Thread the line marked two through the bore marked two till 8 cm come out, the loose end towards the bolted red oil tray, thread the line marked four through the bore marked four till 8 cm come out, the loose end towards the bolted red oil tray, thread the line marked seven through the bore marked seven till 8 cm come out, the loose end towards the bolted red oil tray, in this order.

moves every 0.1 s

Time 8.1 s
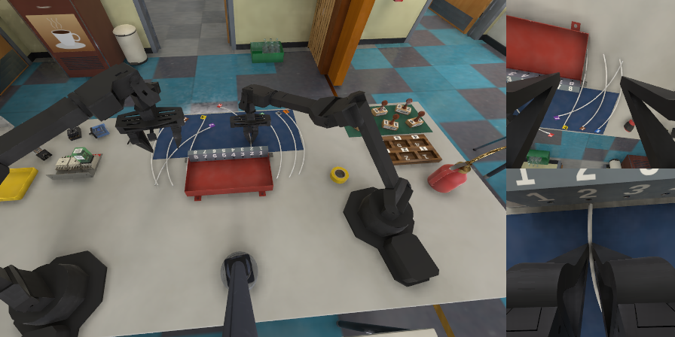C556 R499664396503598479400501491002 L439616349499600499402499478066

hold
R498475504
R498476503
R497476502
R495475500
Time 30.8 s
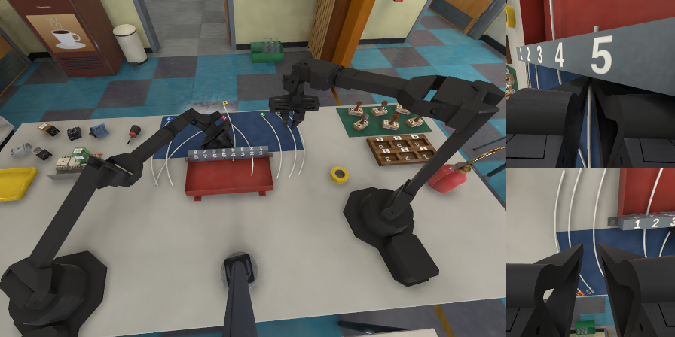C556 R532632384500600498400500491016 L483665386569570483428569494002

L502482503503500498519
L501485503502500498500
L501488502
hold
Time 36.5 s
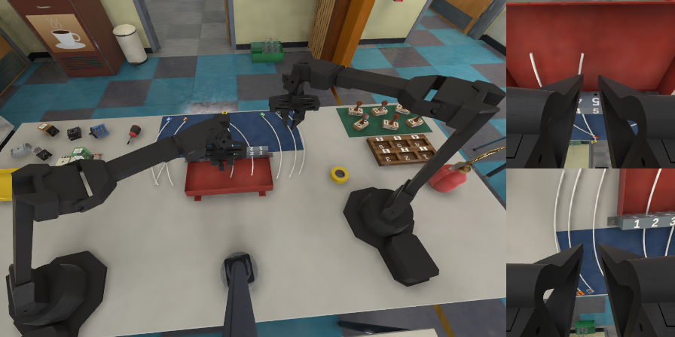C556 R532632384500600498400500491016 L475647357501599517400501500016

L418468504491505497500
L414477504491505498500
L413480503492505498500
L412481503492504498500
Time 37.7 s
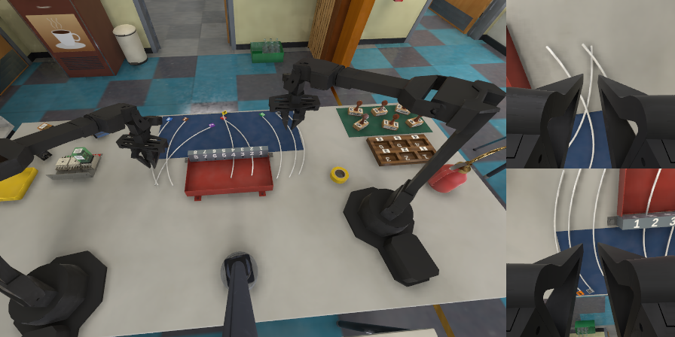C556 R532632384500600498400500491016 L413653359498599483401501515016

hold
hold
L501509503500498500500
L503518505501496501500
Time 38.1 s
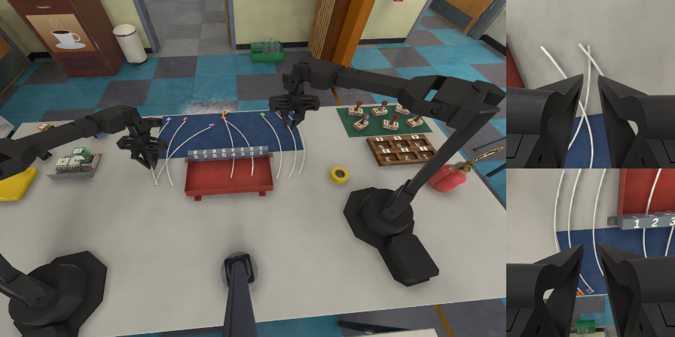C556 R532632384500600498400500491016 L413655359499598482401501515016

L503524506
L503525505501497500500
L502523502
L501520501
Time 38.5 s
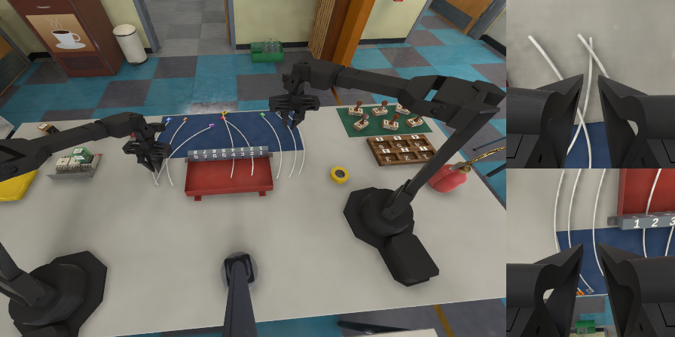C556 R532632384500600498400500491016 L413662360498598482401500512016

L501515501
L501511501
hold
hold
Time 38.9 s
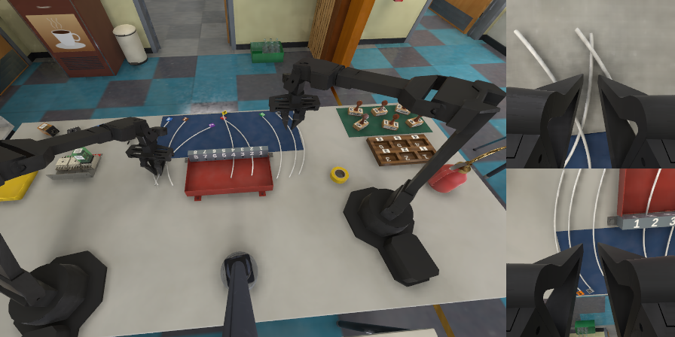C556 R532632384500600498400500491016 L413667360498598482401500511016

hold
L501500500500500500484
hold
hold
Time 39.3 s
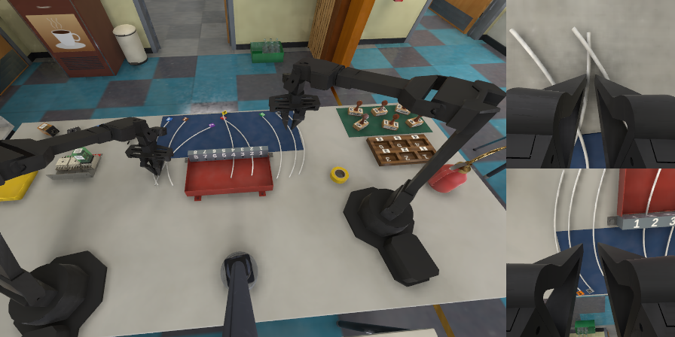C556 R532632384500600499400500491016 L412667361498598482401500511004

hold
L506498498501501498500
L512489493503501498500
L519479484504501497500
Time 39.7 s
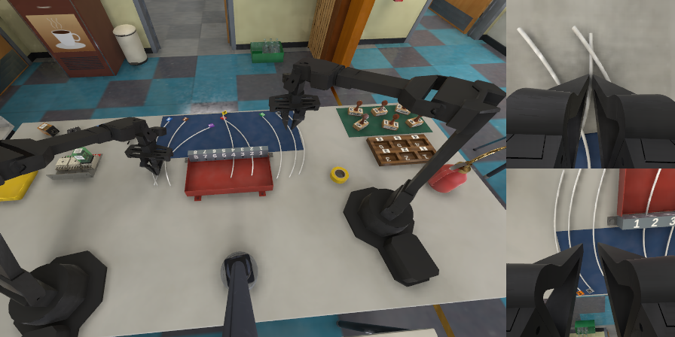C556 R532632384500600499400500491016 L412667361498598483401500511003

L528476472504501497500
L532476464
L531479462505501497500
L531483459
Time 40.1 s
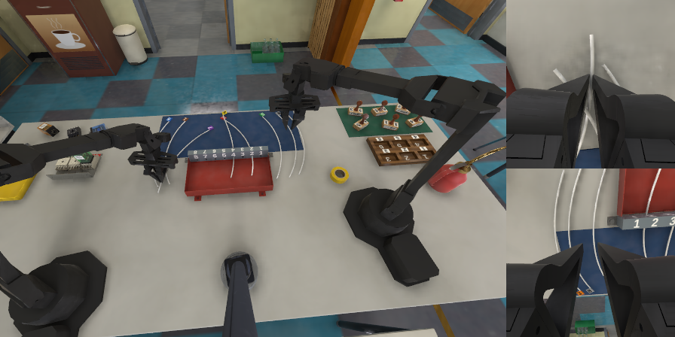C556 R532632384500600499400500491016 L420665350498598482401500511003

L531486457504502497500
L531486456
L530488456
L529489458
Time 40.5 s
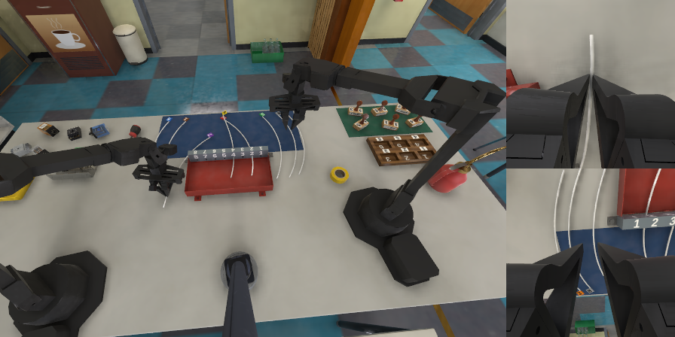C556 R532632384500600499400500491016 L428664336498598483401500513003

L526489462503501497500
L522489469
L516489480
hold
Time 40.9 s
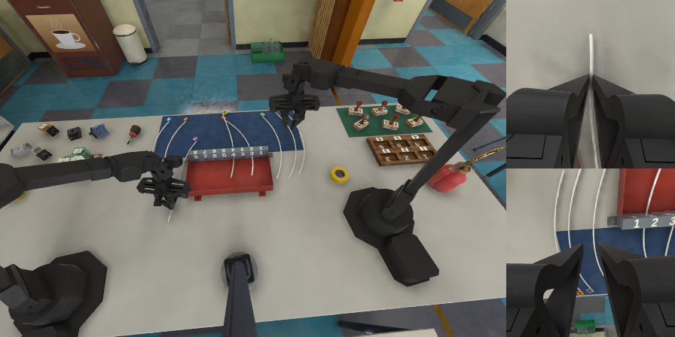C556 R532632384500600499400500491016 L434665325498598483401500513003

hold
hold
hold
hold
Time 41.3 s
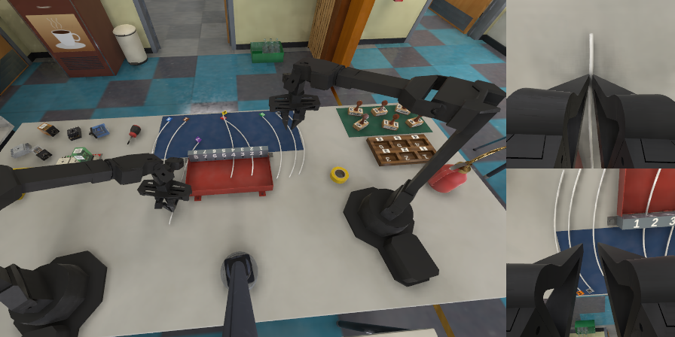C556 R532632384500600499400500491016 L435665324498598483401500513003

hold
hold
hold
L505469508504500496500
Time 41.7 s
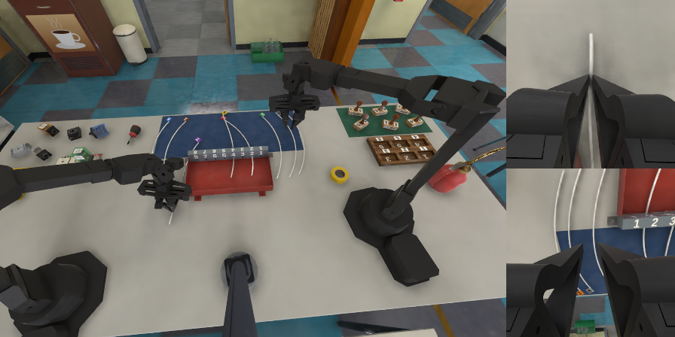C556 R532632384500600499400500491016 L435665324498598483401500513003

L506449514
L507428522504499493500
L506416528504497489500
L504411532504496486500
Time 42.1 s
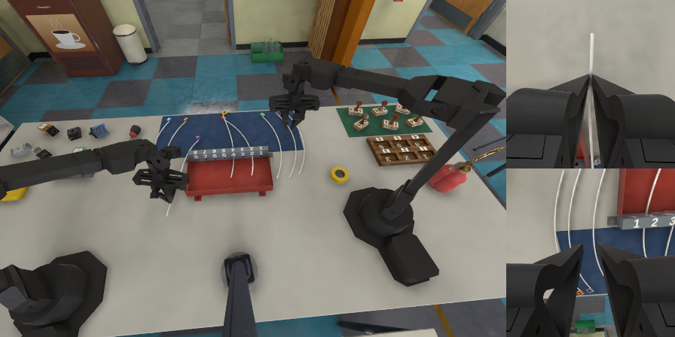C556 R532632384500600499400500491016 L436654327500599483401502513003

L503411536503495484500
L500423545502494484500
L496437555500493484500
L491453566500493484500
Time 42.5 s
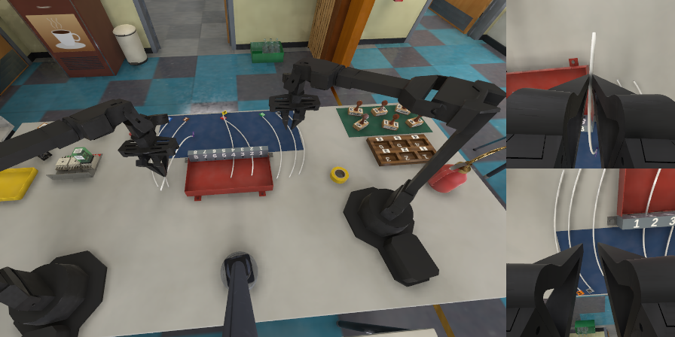C556 R532632384500600499400500491016 L436630340517597484402518507003

L487469574499493484500
L483482580500494485500
L481491582500494485500
L481499582500494485500
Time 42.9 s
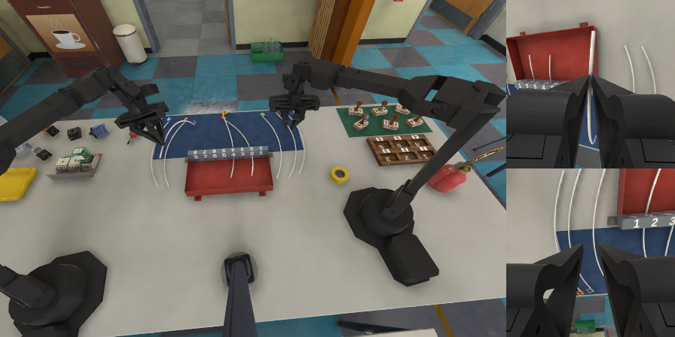C556 R532632384500600499400500491016 L432623363533593484406533501003

L486506581500494484500
L498517574501494486500
L513528565501495488500
L530538549502497492500
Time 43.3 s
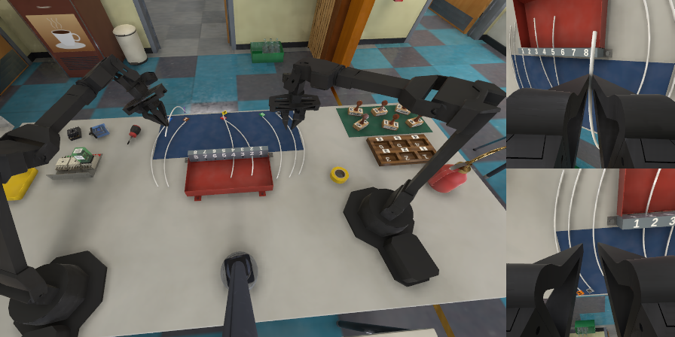C556 R532632384500600499400500491016 L430627384545588485411545495003

L542544535502498494500
L547542520
L548537512
L541532509
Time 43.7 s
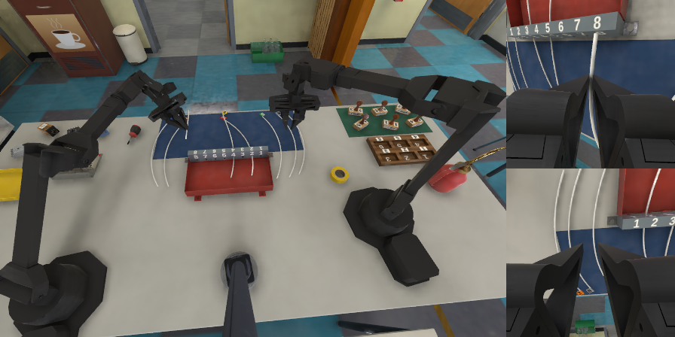C556 R532631384500600499400500491016 L440643394550586486413549492003

L533530509
L526528509
L522525507
L520520505
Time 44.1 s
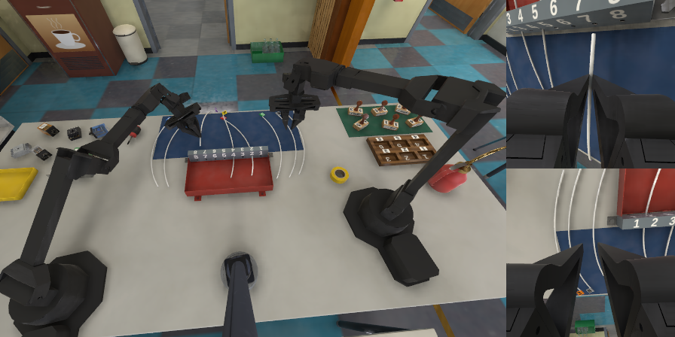C556 R532631384500600499400500491016 L451656397550585486413550493003

L518512502
L515495499504500498500
L511479496505500498500
L507472495506501498500
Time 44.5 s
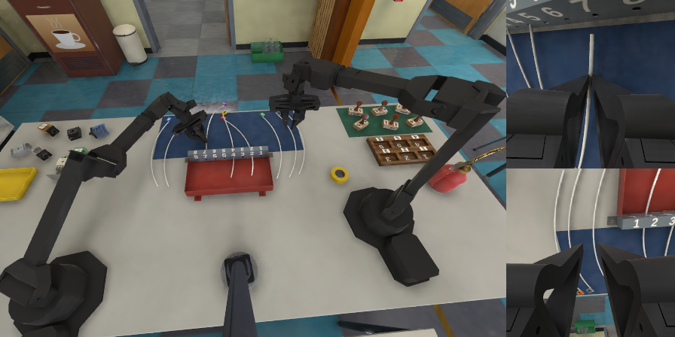C556 R532631384500600499400500491016 L454664395550586485413549492003

L506460499
hold
hold
L503467504506500497500
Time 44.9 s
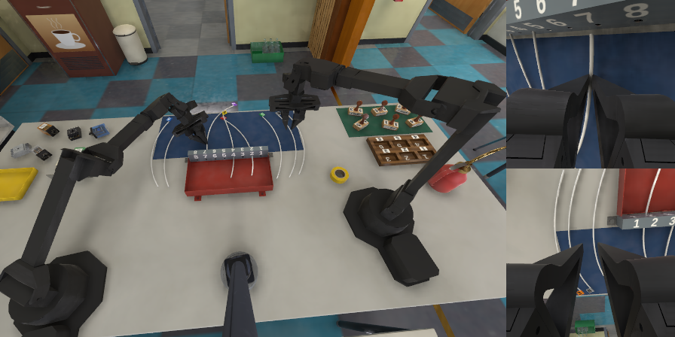C556 R532631384500600499400500491016 L455662394550586486413549493003

hold
hold
L503467505
L503468505
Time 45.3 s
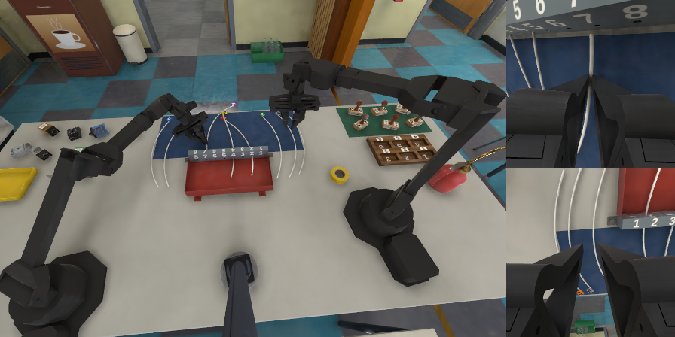C556 R532631384500600499400500491016 L455662394550586486413549493003

L503471504
L504475503
L504474503
hold
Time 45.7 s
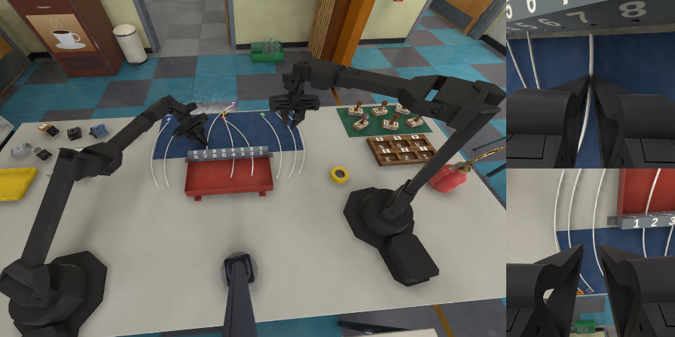C556 R532631384500600499400500491016 L455664394550586486413549493003

hold
hold
hold
L504467503
L503467502
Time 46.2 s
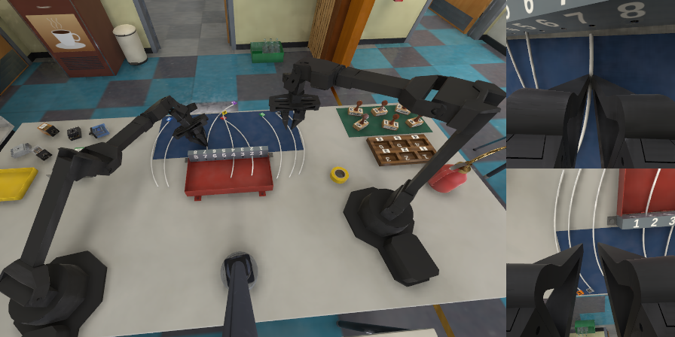C556 R532631384500600499400500491016 L455664393550586486413549493003

L503467502
L503466502
L504467502
hold
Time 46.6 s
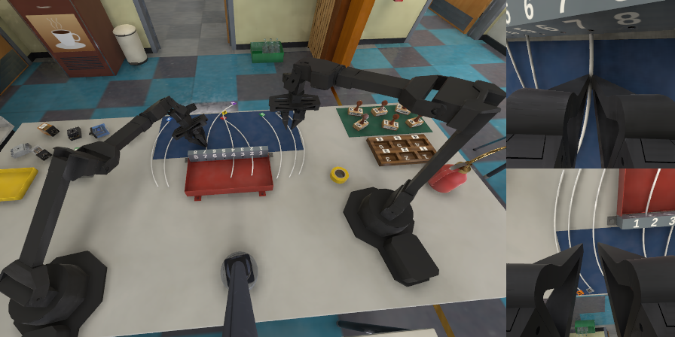C556 R532631384500600499400500491016 L454664392550586486413549493003

L505468502
L505468502
L505467500
L505468499
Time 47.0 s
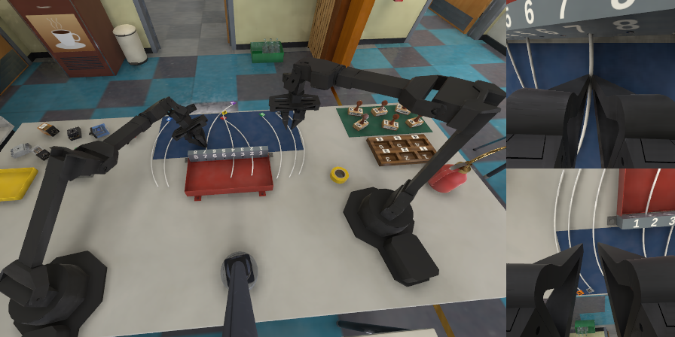C556 R532631384500600499400500491016 L454664391550586486413549493003

L505468499
hold
hold
hold
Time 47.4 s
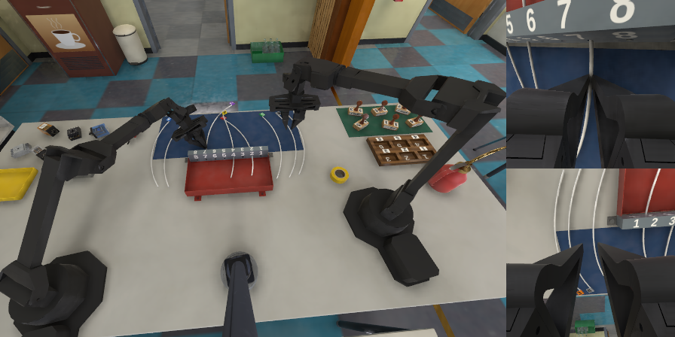C556 R532631384500600499400500491016 L454664390550586486413549493003

hold
L505469499503502497500
L506469494501503497500
L506469489499504497500
L506469488499504497500
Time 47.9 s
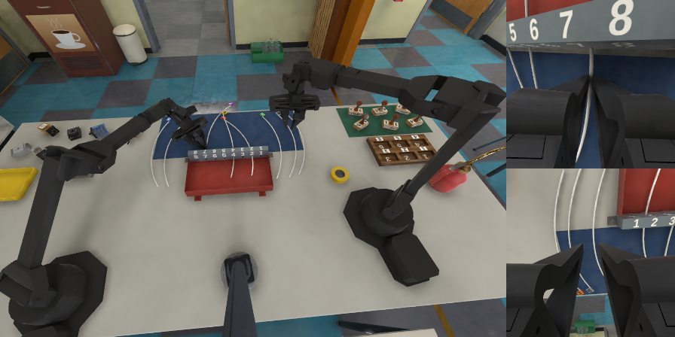C556 R532631384500600499400500491016 L455664388550585483413549493003

L506470488499504497500
L505470489500504497500
L505469493
hold
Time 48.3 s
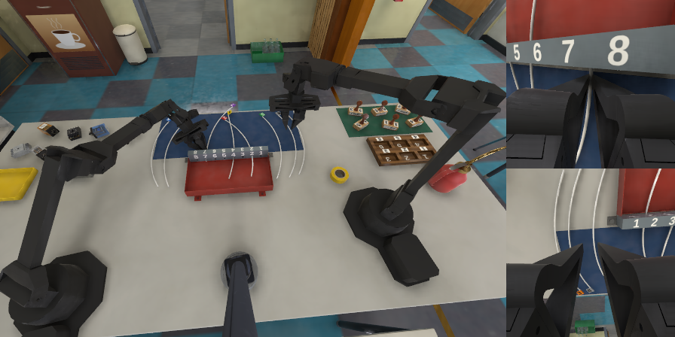C556 R532631384500600499400500491016 L455664384549584476413549493003

hold
hold
L503468503505501497518
hold
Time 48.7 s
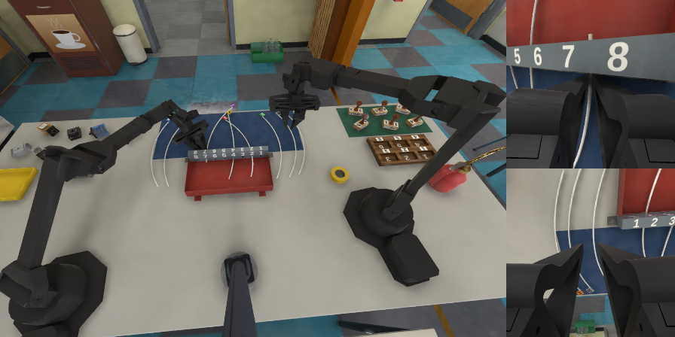C556 R532631384500600499400500491016 L455664383549584475413549493009

hold
hold
hold
hold
L503466505
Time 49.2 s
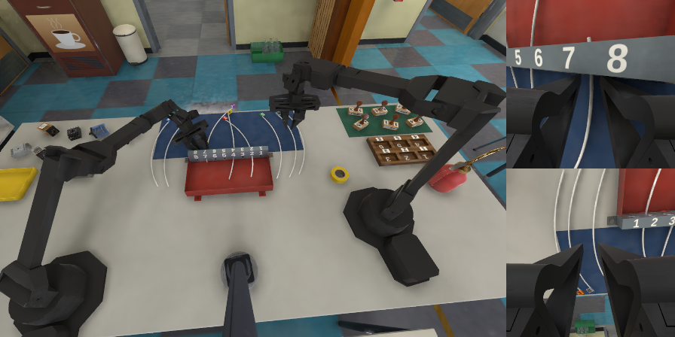C556 R532631384500600499400500491016 L455664383549584475413549493021

L499455506507499499500
L495441507511498503500
L491428507518496509500
L492424503524494515500
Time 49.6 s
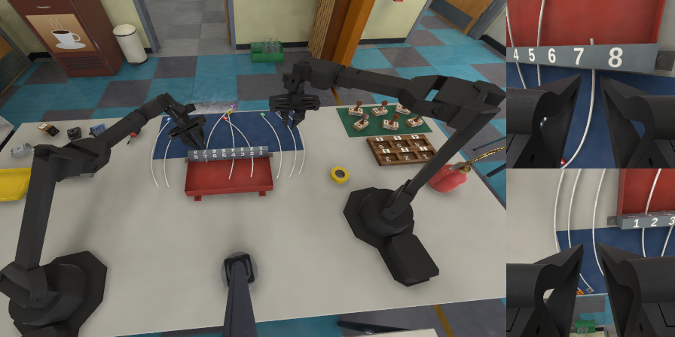C556 R532631384500600499400500491016 L453656384543588482410542493021

L500434491529493520500
L509448480531492523500
L516463470532493524500
L519477466531494524500
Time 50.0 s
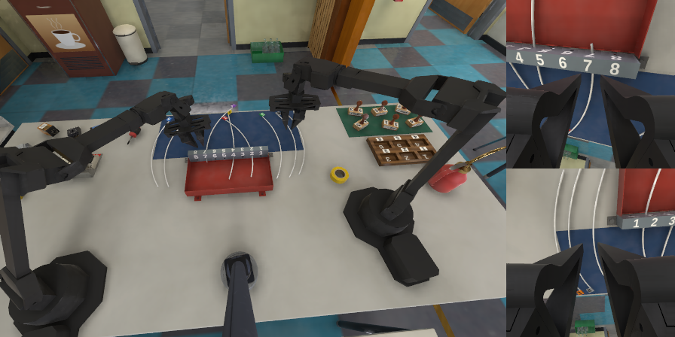C556 R532631384500600499400500491016 L454648378517598510402518492021

L517500472525496520500
L512521481517499515500
L506528493510500509500
L502528501
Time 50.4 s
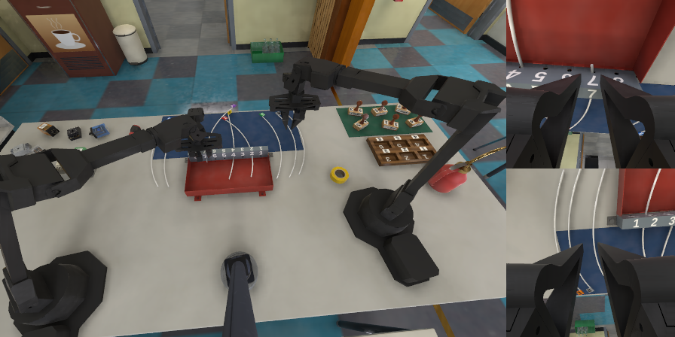C556 R532631384500600499400500491016 L457655372500596527400502491021

L500527505503500502500
L500522506
L500516505
L500511505
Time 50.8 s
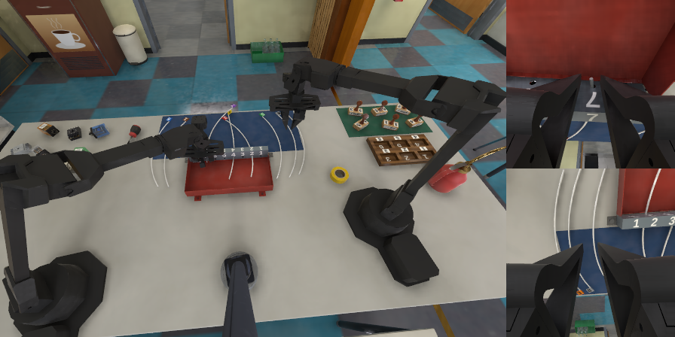C556 R532631384500600499400500491016 L457663373499596528400501492021

L500506504
hold
hold
hold
L499497503501500499479
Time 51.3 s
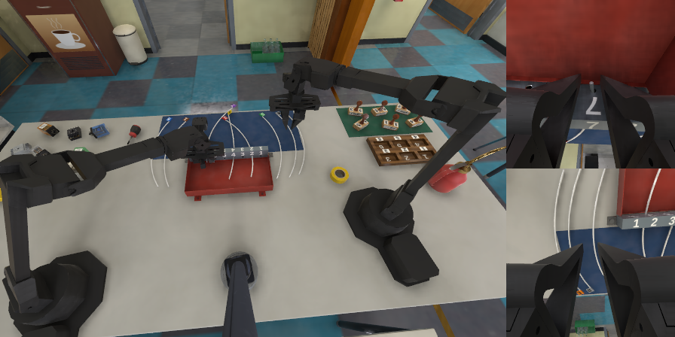C556 R532631384500600499400500491016 L457665373499596528400501492021

L500496501
L502487494502500498500
L506478485504500497500
L508474475504500496500
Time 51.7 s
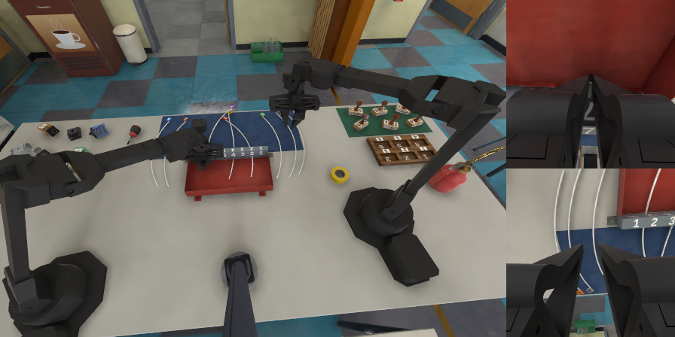C556 R532631384500600499400500491016 L456666371498596528400500491001

L510472466
L510471465
L508472467
L508474471
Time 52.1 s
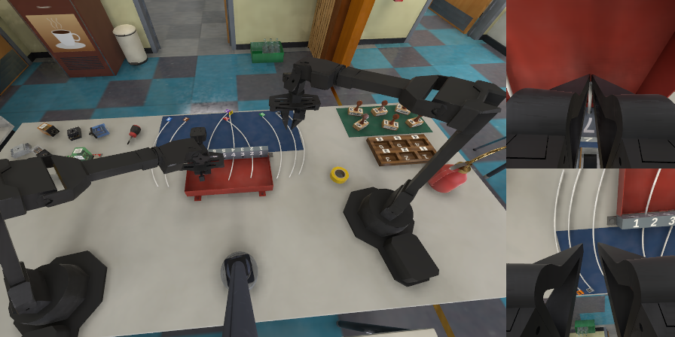C556 R532631384500600499400500491016 L458664359498596528400501491001

L507475476
L507476485
L506477493
hold
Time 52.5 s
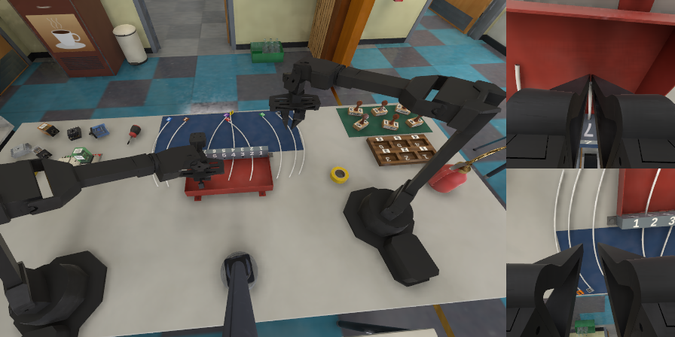C556 R532631384500600499400500491016 L458664354498596528400501491001

hold
L505478502504501496540
L505478503504501496540
L504477503504501496540
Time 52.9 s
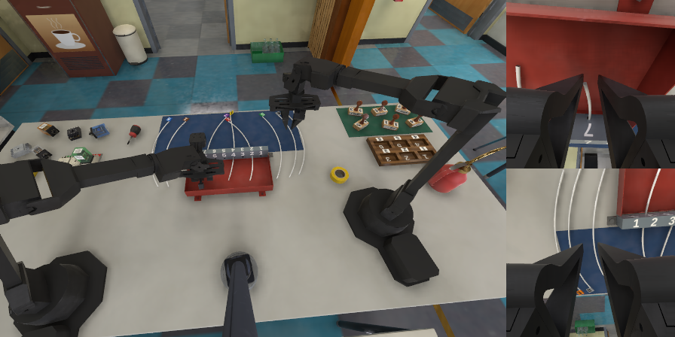C556 R532631384500600499400500491016 L458663353498596528400501491020

L504478503504501496540
L504478503504501496540
L504478503504500496532
hold
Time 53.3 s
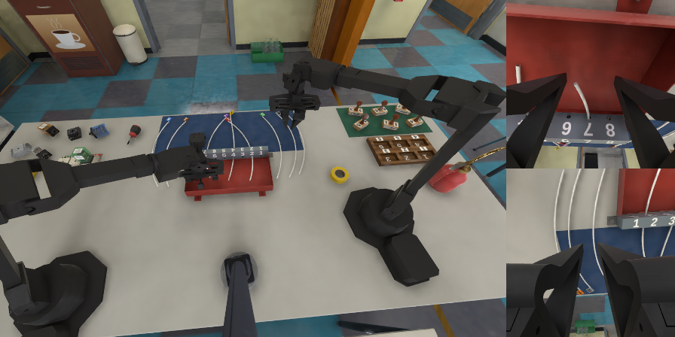C556 R532631384500600499400500491016 L458663353499596528400501492056

hold
hold
L505479503503501496500
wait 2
L505475503
L504458505504500495500
